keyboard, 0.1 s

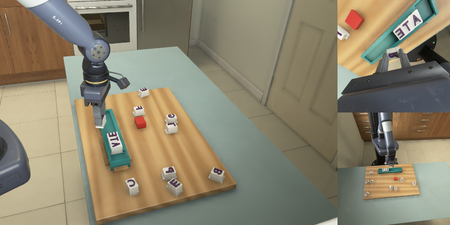R -183 518 732, -1 100 1, -6 1 -100, 31. Base. Camera 623, 3 56 83, 100 -5 0

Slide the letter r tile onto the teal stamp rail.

> d10 s17 e10 x9
